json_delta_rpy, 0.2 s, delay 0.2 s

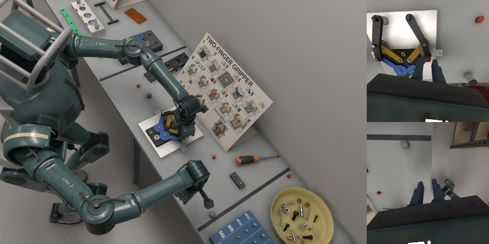R 541 -328 906, 0 0 -100, -72 -70 0, 22. L 541 -56 869, -1 0 -100, 26 -97 0, 21. Base. Camera 360 -699 1995, 14 52 -84, 99 -7 13

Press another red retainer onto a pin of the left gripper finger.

{"left": {"position": {"x": -23.2, "y": 41.0, "z": 0.9}, "rotation": {"roll": 0.1, "pitch": -0.2, "yaw": 0.0}, "grip": 0.25}}
